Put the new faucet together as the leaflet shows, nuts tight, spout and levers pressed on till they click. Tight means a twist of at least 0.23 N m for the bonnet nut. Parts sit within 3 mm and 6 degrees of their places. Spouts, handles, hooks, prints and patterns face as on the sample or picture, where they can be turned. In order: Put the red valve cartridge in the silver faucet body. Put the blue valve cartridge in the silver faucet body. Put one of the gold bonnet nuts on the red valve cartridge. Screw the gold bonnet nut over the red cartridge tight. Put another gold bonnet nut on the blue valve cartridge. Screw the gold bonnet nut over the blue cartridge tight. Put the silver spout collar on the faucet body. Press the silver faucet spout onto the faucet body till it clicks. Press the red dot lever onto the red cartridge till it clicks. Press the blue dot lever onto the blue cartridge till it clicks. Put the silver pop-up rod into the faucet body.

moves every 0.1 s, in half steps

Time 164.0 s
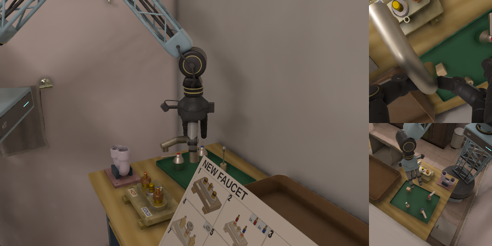C521 R504620498501600500508500600018t500477657i530598675m500518659r470603673e422468505

R379502432500496502500
R381506433i500498501r500498501
R395518443
R414530454
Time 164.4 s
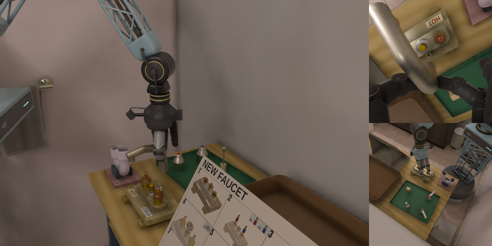C521 R480622485501600500506500600018t500477657i530595676m500518659r470601674e413458496

R448536471
R479536488498500502500
R498524498
hold
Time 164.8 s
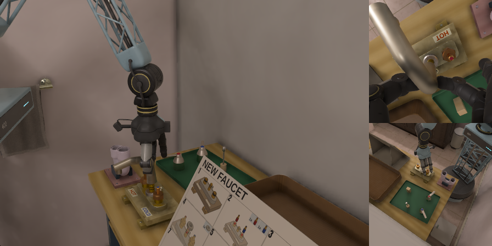C521 R473629481500600500506500600018t500477657i530594677m500518659r470601674e415460493

hold
hold
hold
R500500500502500502500
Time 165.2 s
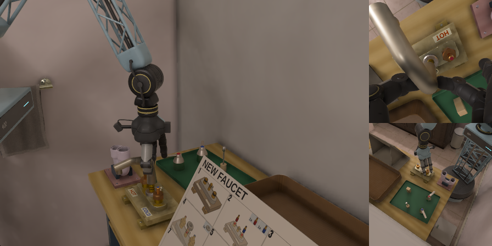C521 R473629481500600500506500600018t500477657i530594677m500518659r470601674e415460493

R500502500507500503500
R502504502509500502500
R504506501507500503500
R502508502505500503500
